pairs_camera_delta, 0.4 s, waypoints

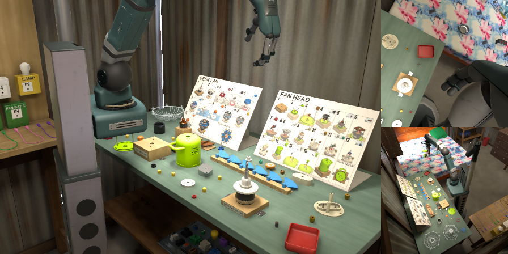R 162 -197 865, -26 53 81, 27 84 -47, 68, tips 15 5 125, 21 88 125, 4 88 125. Base. Camera 615, 0 -94 -33

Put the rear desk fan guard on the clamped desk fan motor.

position x=+68 y=-39 z=+122 rotation rx=-2.2 ry=-17.6 rz=-11.0 grip=-1 thumb thumb_x=+0 thumb_y=+0 thumb_z=+0 index index_x=+0 index_y=+0 index_z=+0 middle middle_x=+0 middle_y=+0 middle_z=+0 | base forward=+0 left=+0 turn_left=+0.0
